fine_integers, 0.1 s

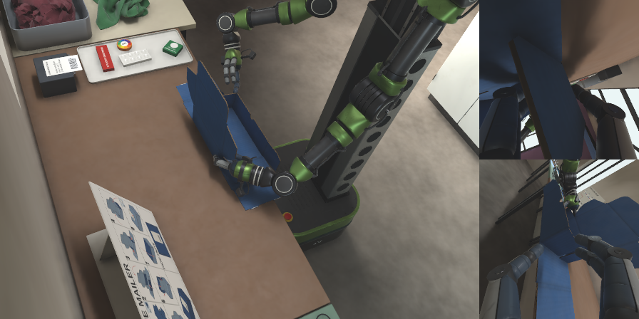R 366 -165 59, 39 91 -15, 41 -2 91, 47, tips 0 -33 145, 12 32 146, -12 32 147. L 514 96 34, 17 -85 -50, 91 -6 41, 33, tips 0 26 145, 12 -24 147, -12 -24 147. Base. Camera 967 818 1223, -34 -48 -81, -90 41 14
36604,-16540,5895,9274,21904,20360,4744,0,-3265,14525,1151,3174,14627,-1151,3206,14654,51393,9597,3379,17177,12753,-5219,3300,0,2567,14548,1152,-2436,14665,-1152,-2450,14654,0,0,0

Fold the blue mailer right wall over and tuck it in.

37351,-23710,2792,9290,21371,20353,4765,0,-3311,14498,1151,3182,14621,-1152,3214,14648,51104,9542,2383,17314,12675,-5033,3828,0,2195,14480,1151,-4275,14967,-1152,-2404,14681,-1,-7,-3
